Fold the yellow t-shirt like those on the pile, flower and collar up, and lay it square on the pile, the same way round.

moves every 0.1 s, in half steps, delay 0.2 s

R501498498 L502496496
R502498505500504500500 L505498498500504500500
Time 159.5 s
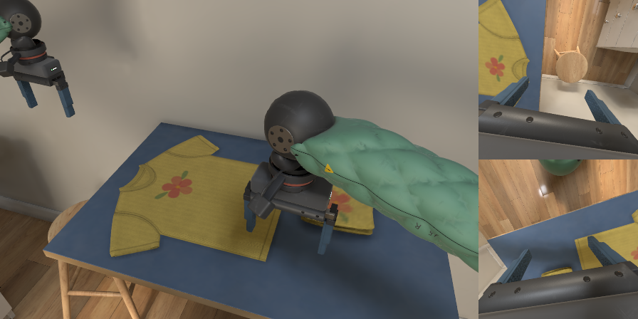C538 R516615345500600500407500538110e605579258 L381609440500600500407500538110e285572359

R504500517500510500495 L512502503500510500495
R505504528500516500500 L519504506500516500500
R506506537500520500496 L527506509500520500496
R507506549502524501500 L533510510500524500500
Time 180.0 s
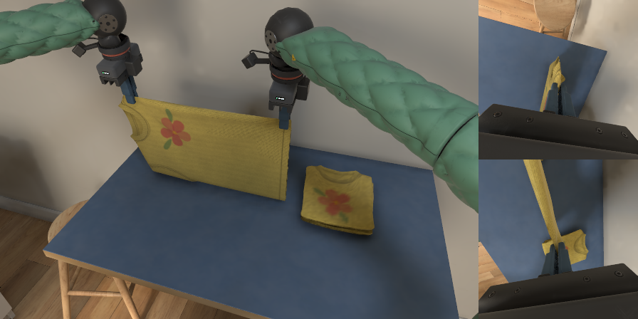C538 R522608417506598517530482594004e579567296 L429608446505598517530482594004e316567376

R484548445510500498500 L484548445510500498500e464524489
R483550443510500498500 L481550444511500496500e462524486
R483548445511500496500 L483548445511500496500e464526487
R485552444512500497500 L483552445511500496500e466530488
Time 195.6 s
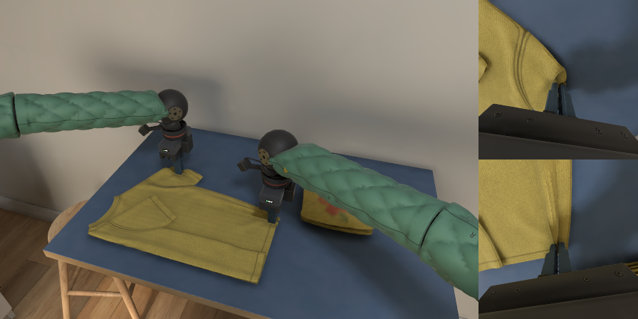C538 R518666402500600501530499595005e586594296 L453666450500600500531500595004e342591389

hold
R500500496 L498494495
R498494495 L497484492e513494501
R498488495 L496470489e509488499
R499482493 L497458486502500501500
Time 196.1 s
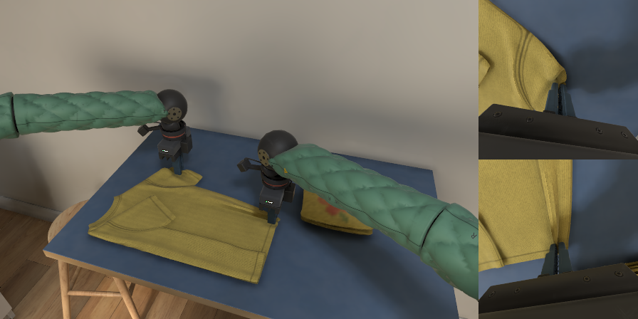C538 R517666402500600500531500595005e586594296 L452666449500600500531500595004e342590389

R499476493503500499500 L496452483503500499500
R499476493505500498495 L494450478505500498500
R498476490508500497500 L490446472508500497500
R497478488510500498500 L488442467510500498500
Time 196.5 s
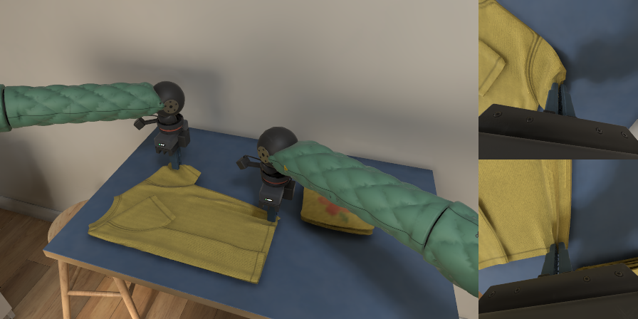C538 R517663401500600501530499595004e586592295 L451658447500600501531499595004e340586388

R496478485512500497500 L487446460512500497500e473480491
R497482486515500496500 L486454452512500497500e468480488
R497484486518500495500 L483460449515500496500e462484486
R497490486518500495500 L483466445518500495500e461492485
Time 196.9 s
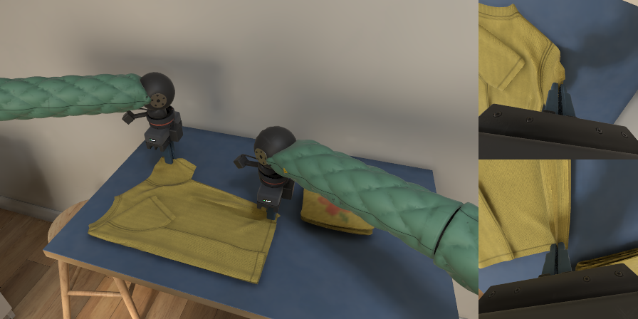C538 R516659399503600509530491595003e588590292 L449647439503600509530490595004e332581385

R496490485520500493500 L481470442520500493500e460490483
R496490485520500493500 L481476442520500493500
R496494483520500493500 L482484440520500493500
R496496483522500494500 L480490439520500493500
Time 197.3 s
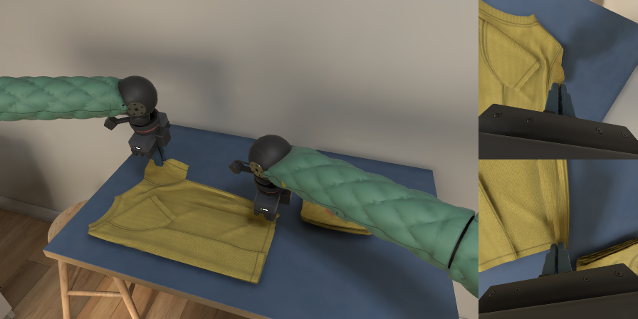C538 R516657397507598520530479593003e591588288 L445641430506598521530478593004e321577381

R496500485523500492500 L480502441521500492500
R496502485523500492500e509504489 L480512439523500492500e469510487
R496504485523500492500 L481522442523500492500e470514489
R496504485525500493500 L483526445523500492500e475518492
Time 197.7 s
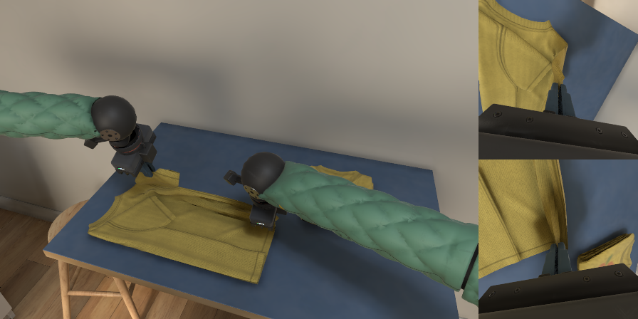C538 R514657393512592537528461588003e594588283 L441640416512592537528461588004e311577376

R497508488522500494500 L483532449520500493500
R499508491518500495500 L486532457518500495500
R499508493516500494500 L488538462515500496500
R499508493515500496500 L490538467512500497500
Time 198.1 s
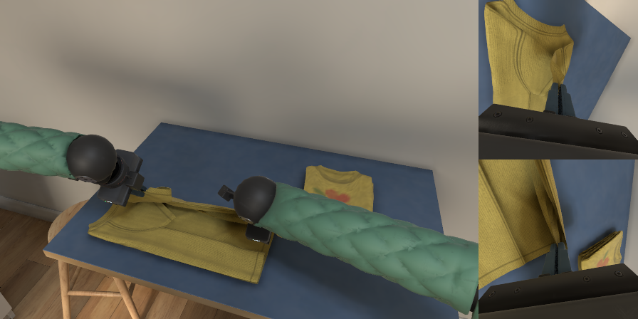C538 R514658391516585551526447581003e597589280 L437647405517584551526446580004e304580373

R499506493512500497500 L492536473510500498500
R499504493510500498500 L493532480510500498500
R500504496508500497500 L495528482508500497500
R501504498507500499500 L497522488507500499500e504514506
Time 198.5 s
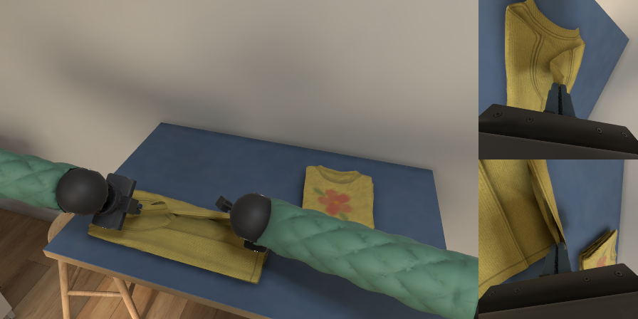C538 R513660390518579558524439576003e598592278 L435654400518580558524440576004e302585373

L499512491e510506507
Le508502506
hold
hold
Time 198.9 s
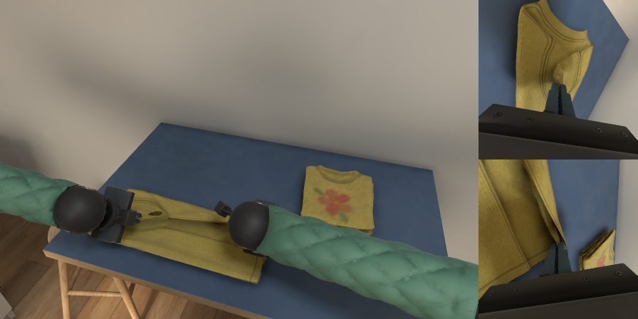C538 R513661390519577561523436573003e598593278 L434659398519577561524436573004e302588374

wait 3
R501494498500500500510 L501494498500500500509
R501492498500500500521 L500492500500500500521
R500490500 L502490501
R501488498500500500504 L501488498500500500508
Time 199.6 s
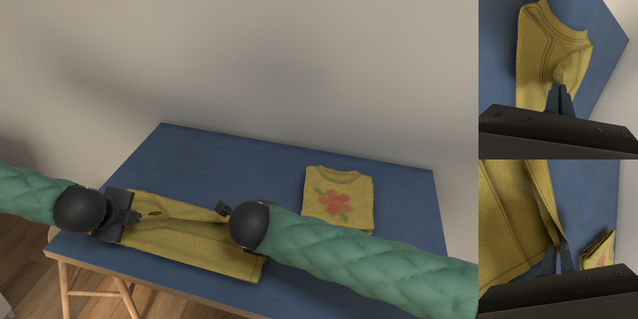C538 R513661390519577561523436573020e598593278 L434659398519577561524436573010e302588374

R501486494 L501486494
R498484488 L497484488
R494480478 L494480478
R491476470e500486496 L491476470
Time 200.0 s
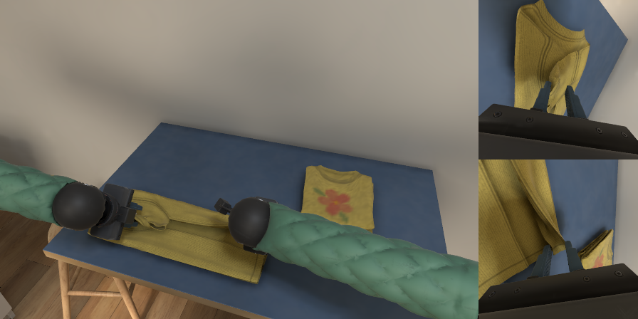C538 R513659389519577561523436573028e598592277 L434657397519577561524436573029e301587373

R489472460 L489472460
R487470455 L487468455e492486494
R486466451 L486464451e496484494
R486462452 L488462453e492484494
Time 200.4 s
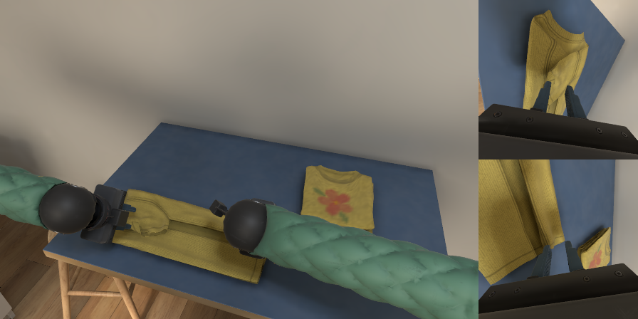C538 R511654383519577561523436573028e599589275 L432652391520577561523436573029e299586372

R490460463 L490460463e496484494
R494460478 L494462478
R498474490 L498474490
hold
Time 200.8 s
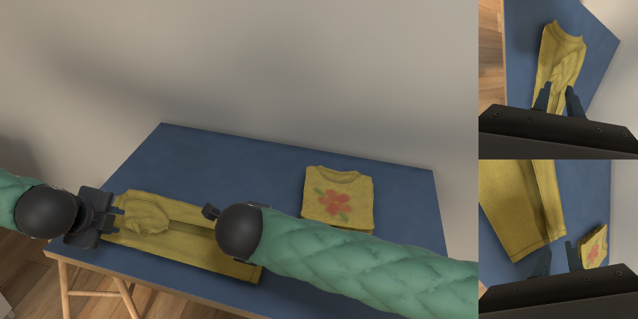C538 R509647375519577561523436573028e601585271 L429645383519577561524436573029e297582370

hold
hold
R500496496501506503500 L511494500499504502500
R499494491499510506500 L523490503496508505500
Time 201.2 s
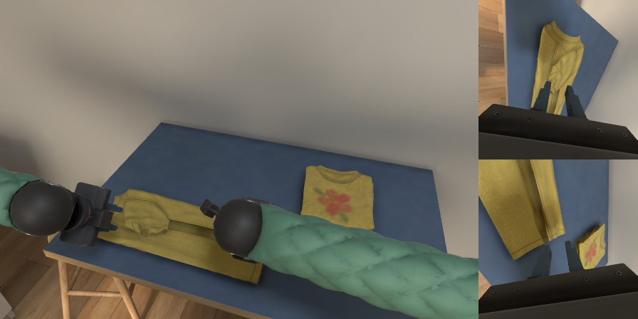C538 R508645374519577561523436573028e601584271 L429643382519577561524436573029e296580369

R498494490498512510500 L534488508494512508500
R498494488498514510503 L537488510493514512500
R497494488499518513500 L545486513490518513500
R497494486497522516500 L549484512487520514503
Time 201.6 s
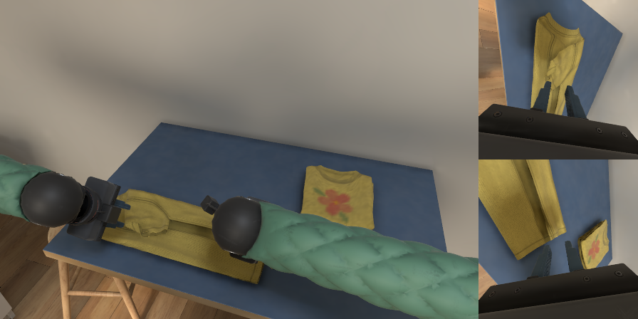C538 R508644373519578559532438572028e601584271 L434642384520580557531440573029e300579371

R496492483497524518500 L555484513487522516500e561472524
R496490483498528521500 L561484515486526518500e570470526
R495492482497530523500 L565484517485528520500
R496494485497530523500 L565486515485528520500
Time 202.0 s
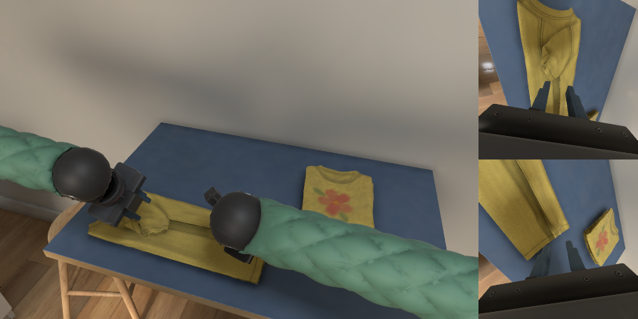C538 R507643371519582554550444566031e601585271 L445639387518587547548451573032e310573375

R496496485497530523500 L564488514484528521500
R493496486497530523503e498512506 L562490512484528521500
R495494487495530522500e498510506 L562492512483530519503
R494496489496530520504e497510507 L559496510485530515500
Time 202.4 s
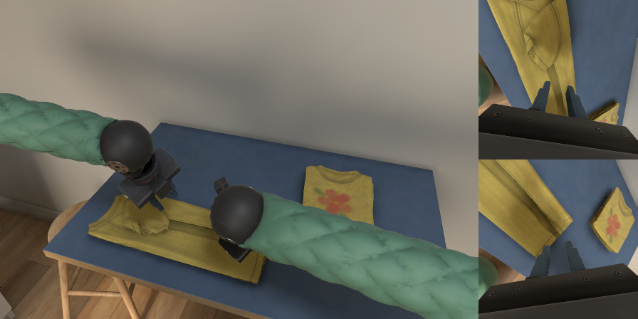C538 R506643368517585549569454556031e601588271 L456637390514593535566465567032e325568380

R494498489495530517500 L559498510484532513500
R494498489495530515500 L559500510485534509500
R494498489494530515500 L560500513484534506500
R494500489494530513503 L558500512484534506503e565520517
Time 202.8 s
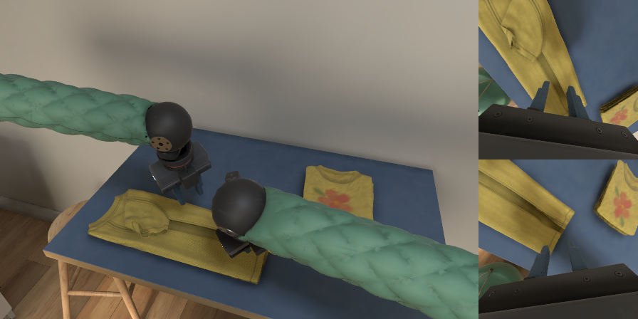C538 R505643366515590542587468538035e601589272 L471637393508598519585483551035e340567384

R493498491494530513500 L556500511484536506500e570520515
R492498492494530515500 L556500511484536506500e574524515
R492498492494530515500 L555504509484534506500e574530515
R492500492494530513503 L554504506485534504504e575530513
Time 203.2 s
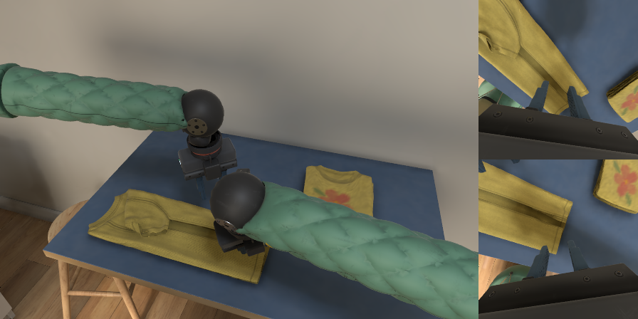C538 R504643364514593535596479519038e600590273 L484637396506600506596493529038e353570387

R492498492494530513500 L549504502484534506500
R490498493494530515500 L548504499484534506500
R491500496494528513500 L547504492487532505500
R493502497495526511500 L542508488487532505500
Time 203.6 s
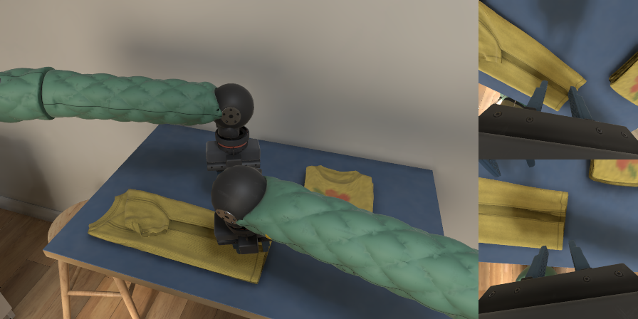C538 R503643363511595528599489498041e600591275 L495639397501600493600500504042e367574389

R493502497495524511500 L537510485488528503500e567526501
R492506499496520509503 L535516485490524502500
R493514501498516506500 L529526484494520499500
R493522501497514503500e494514513 L527538483494518498500
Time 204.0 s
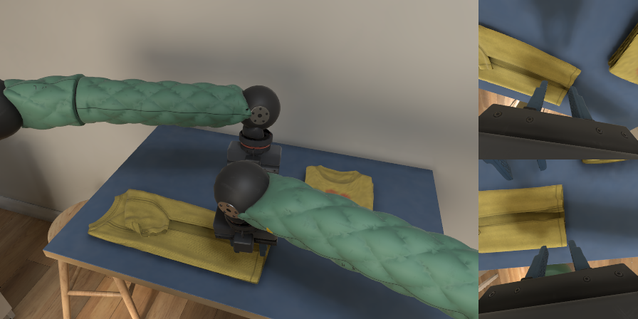C538 R502645362507597523598498479041e599593276 L504641395495599484598502483042e380579390

R496524500497510503500e496516509 L521540487496514498500
R497518501497508503500e497514507 L517532490496510498500
R498510499 L509514493499506497500
L502504496
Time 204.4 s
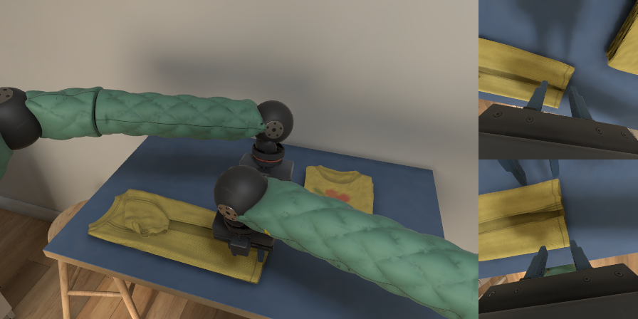C538 R501649363506598520596500471044e599595277 L510649393493598481596501471042e387584390

L496496498
hold
hold
hold
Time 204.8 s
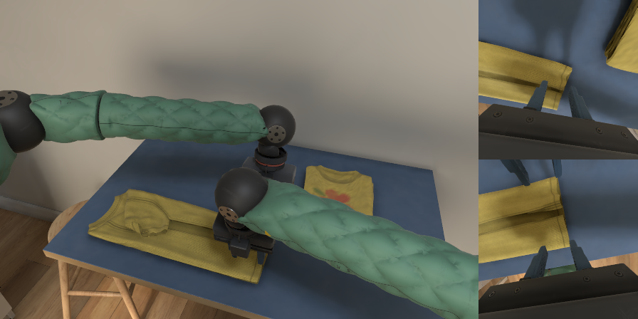C538 R501650363506598519595500470044e599596277 L511650392494598481595500469042e389586390

hold
R496496500 L496498500
hold
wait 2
R496520500 L496518500
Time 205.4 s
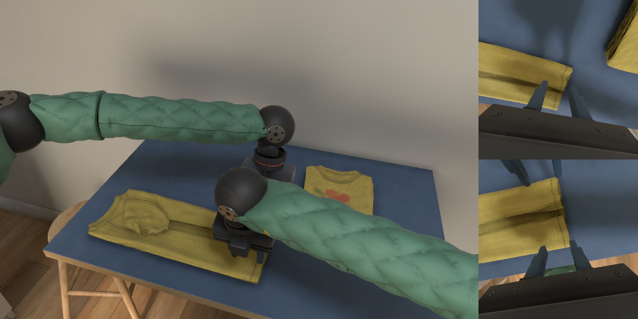C538 R501650363506598519595500470044e599596278 L511651392494598480595500469042e388586390

R493542501 L493540501
R491554501 L491554501e507534503
R491552501 L493552501500500500500e510532502
R494544499 L494544499e510534502
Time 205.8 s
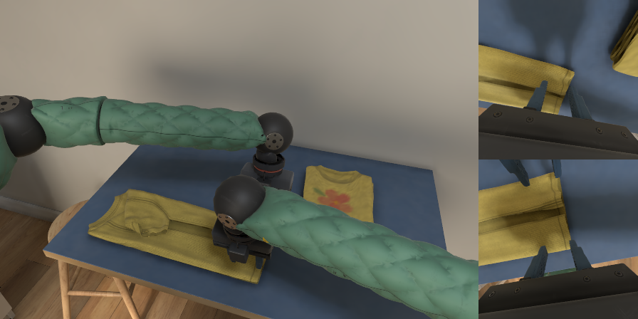C538 R501656363506598519595500470044e598598278 L510656393494598480595500469042e388588390

R496534498 L496534498e513528501
R498520499 L498518499e511522500
R498512499502500501497 L499510497e509518499
R498506499500500500509
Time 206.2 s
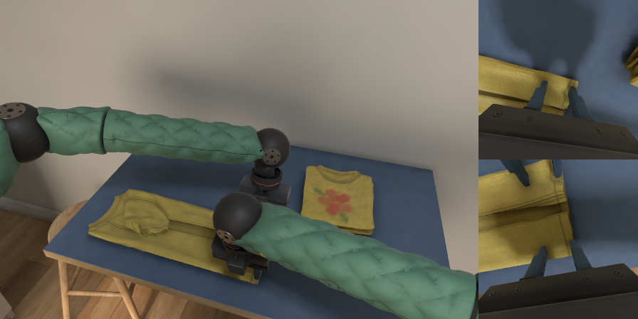C538 R500665363506598519595500470044e598603279 L509665393493598480595500469042e388592391

R498506499500500500500
hold
hold
hold
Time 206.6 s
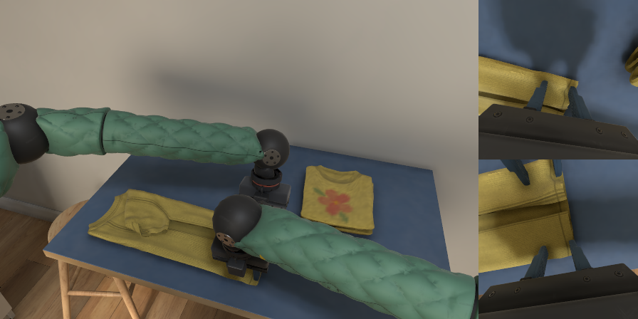C538 R500665363506598520595500470043e598604279 L509665393494598481595500469042e388593391

hold
R496504500500500500492 L494506499499500502493
R493504501500500500490 L491506501500500500490
R493506501500500500490 L491506501
R491504501500500500490 L489506500499500502490
R490504502 L489506500499500502490
R490506502499500502490 L491506501499500502494
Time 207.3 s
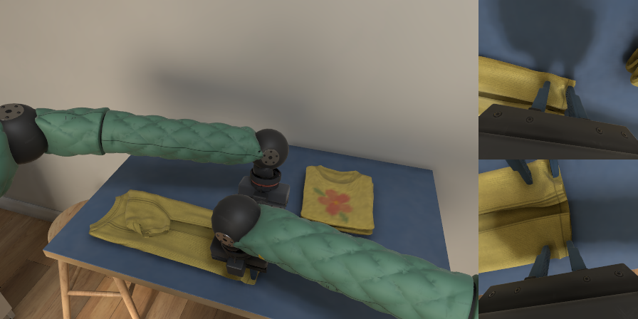C538 R499665363507598520595500470033e598604280 L509665393494598481595499469032e387593391

R490504502499500502490 L488506502
R491504501500500500490 L488506502502500501493
R491506501 L488506502
R491506501502500501493 L489506500499500502496
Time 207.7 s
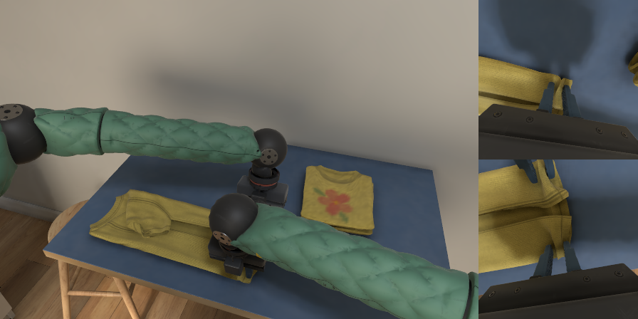C538 R498665364506598519595500470022e597604281 L508665393494598480595500469017e387593391

R491506501 L489506500
R491506501 L488506502
R490506502 L488506502
R490506502 L488506502
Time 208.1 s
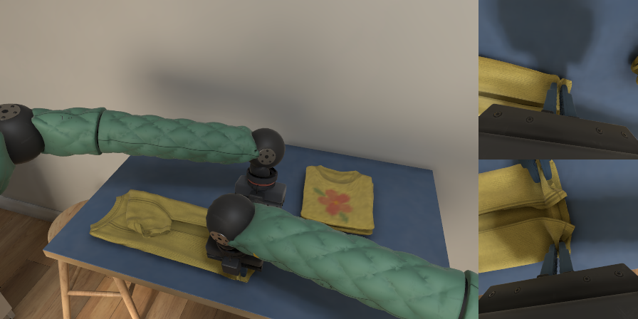C538 R497665364507598520595500470006e596604282 L507665393494598480595500469008e385593391

R491506501
hold
L494506499
hold
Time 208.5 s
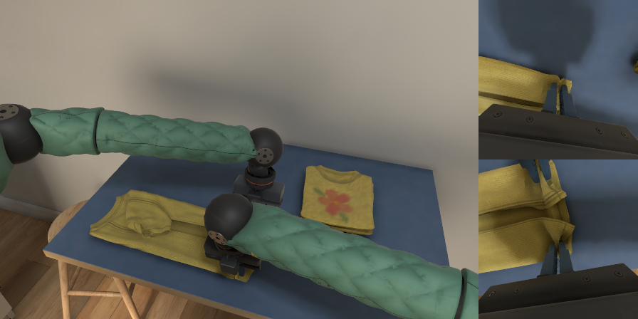C538 R496665364507598520595500470006e596604283 L506665394494598480595500469008e385593391

hold
R494496499 L492498499
R491484501 L491488501
R490474502 L489476500
R488462502500500500500 L489464500e501486498
R487456501499500497500e492478514 L487456501501500498500
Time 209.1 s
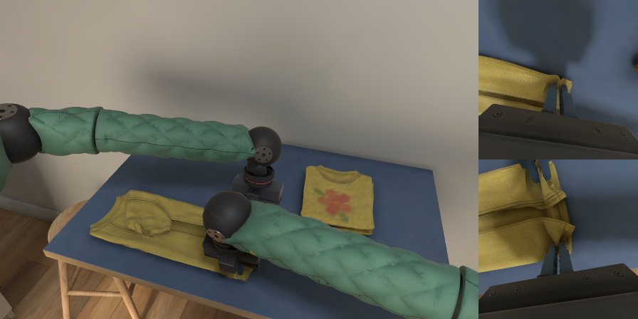C538 R495664365506598520595500470006e596604283 L505664394493598480595500469007e384593391

R482452501e484474521 L483452504500500496500
R476450505498500495500e478474530 L475450507498500495500
R470452509499500493500e473474536 L469450511498500495500
R462448512497500492500 L462446512497500492500
